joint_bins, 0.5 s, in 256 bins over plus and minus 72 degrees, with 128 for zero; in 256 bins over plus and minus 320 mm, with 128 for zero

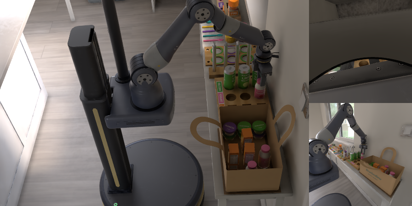R joints -7 48 75 0 57 -3, 571 64 123, -1 0 -100, 17 -99 0, 32. Torso joints 497. Base. Camera 257 -1338 1468, -9 69 -72, 99 2 -11

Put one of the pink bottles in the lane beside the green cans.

128 129 128 128 127 128 98 128 128 128 128
